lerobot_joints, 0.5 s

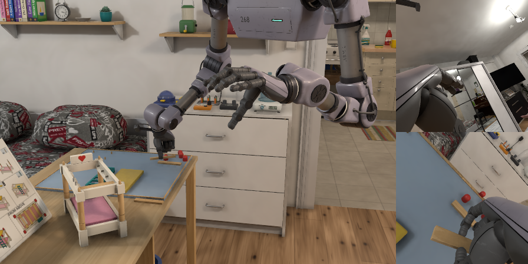R joints -34 26 91 11 -84 142, 89 -495 67, 3 16 -99, -75 -65 -13, 7, tips 15 31 108, 22 61 109, 5 44 64, -12 42 57, -28 39 52. L joints -17 7 136 23 -26 -4, 476 232 478, 80 -27 -54, -56 -1 -83, 96, tips 15 12 123, 26 -105 124, 5 -106 125, -16 -106 122, -40 -102 103. Torso joints 659. Base. Camera 1105 856 679, -64 -71 -28, -74 67 0
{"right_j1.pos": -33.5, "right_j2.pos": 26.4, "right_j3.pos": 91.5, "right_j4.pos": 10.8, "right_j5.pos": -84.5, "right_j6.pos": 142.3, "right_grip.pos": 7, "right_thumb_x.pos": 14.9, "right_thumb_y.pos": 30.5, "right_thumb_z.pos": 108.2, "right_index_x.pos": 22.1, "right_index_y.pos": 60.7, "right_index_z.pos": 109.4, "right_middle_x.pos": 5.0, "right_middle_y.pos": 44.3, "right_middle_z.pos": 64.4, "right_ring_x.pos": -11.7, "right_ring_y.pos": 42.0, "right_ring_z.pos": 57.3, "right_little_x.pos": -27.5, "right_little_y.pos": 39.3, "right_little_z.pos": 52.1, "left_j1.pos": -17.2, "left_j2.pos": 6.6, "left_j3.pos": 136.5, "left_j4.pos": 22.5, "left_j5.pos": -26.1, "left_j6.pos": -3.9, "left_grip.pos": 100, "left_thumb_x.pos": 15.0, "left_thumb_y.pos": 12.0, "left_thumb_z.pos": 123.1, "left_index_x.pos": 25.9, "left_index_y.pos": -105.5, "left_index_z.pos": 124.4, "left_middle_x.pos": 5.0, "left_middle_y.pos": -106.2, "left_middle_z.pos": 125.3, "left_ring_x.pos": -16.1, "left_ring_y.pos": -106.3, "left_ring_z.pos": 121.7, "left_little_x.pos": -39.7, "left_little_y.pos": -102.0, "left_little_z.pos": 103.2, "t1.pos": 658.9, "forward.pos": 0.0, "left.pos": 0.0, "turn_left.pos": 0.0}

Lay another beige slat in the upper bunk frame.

{"right_j1.pos": -37.7, "right_j2.pos": 31.8, "right_j3.pos": 103.9, "right_j4.pos": 18.1, "right_j5.pos": -82.4, "right_j6.pos": 126.8, "right_grip.pos": 0, "right_thumb_x.pos": 15.7, "right_thumb_y.pos": 34.5, "right_thumb_z.pos": 107.0, "right_index_x.pos": 22.1, "right_index_y.pos": 56.8, "right_index_z.pos": 107.4, "right_middle_x.pos": 5.0, "right_middle_y.pos": 44.3, "right_middle_z.pos": 64.3, "right_ring_x.pos": -11.5, "right_ring_y.pos": 42.0, "right_ring_z.pos": 57.2, "right_little_x.pos": -27.3, "right_little_y.pos": 39.3, "right_little_z.pos": 52.0, "left_j1.pos": -17.2, "left_j2.pos": 6.6, "left_j3.pos": 136.5, "left_j4.pos": 22.4, "left_j5.pos": -26.1, "left_j6.pos": -3.7, "left_grip.pos": 100, "left_thumb_x.pos": 15.0, "left_thumb_y.pos": 12.0, "left_thumb_z.pos": 123.1, "left_index_x.pos": 25.9, "left_index_y.pos": -105.4, "left_index_z.pos": 124.4, "left_middle_x.pos": 5.0, "left_middle_y.pos": -106.2, "left_middle_z.pos": 125.3, "left_ring_x.pos": -16.1, "left_ring_y.pos": -106.3, "left_ring_z.pos": 121.7, "left_little_x.pos": -39.7, "left_little_y.pos": -102.0, "left_little_z.pos": 103.2, "t1.pos": 658.9, "forward.pos": 0.2, "left.pos": -0.2, "turn_left.pos": 0.0}
